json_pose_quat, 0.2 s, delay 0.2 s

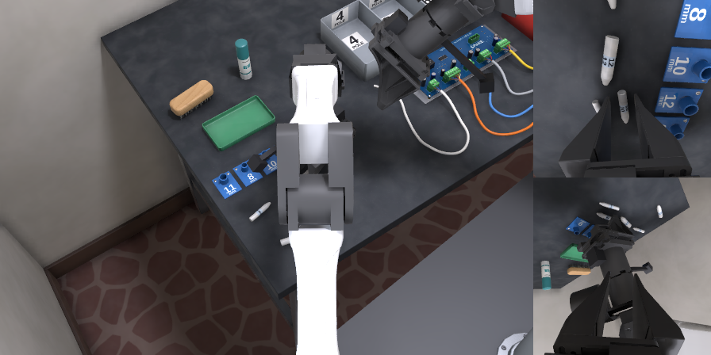R 363 -96 201, 33 62 -71, -63 71 32, 27. L 435 13 18, 0 -10 -100, 100 6 0, 28. Camera -61 392 963, 47 -28 -84, -61 -79 -8
{"right": {"position": [0.363, -0.096, 0.201], "rotation": [0.269, -0.274, 0.884, 0.267], "gripper": 0.027}, "left": {"position": [0.435, 0.013, 0.018], "rotation": [0.036, 0.685, 0.727, -0.035], "gripper": 0.028}}

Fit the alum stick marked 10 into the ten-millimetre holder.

{"right": {"position": [0.362, -0.095, 0.202], "rotation": [0.270, -0.283, 0.879, 0.273]}, "left": {"position": [0.435, 0.013, 0.014], "rotation": [0.034, 0.685, 0.727, -0.035], "gripper": 0.004}}
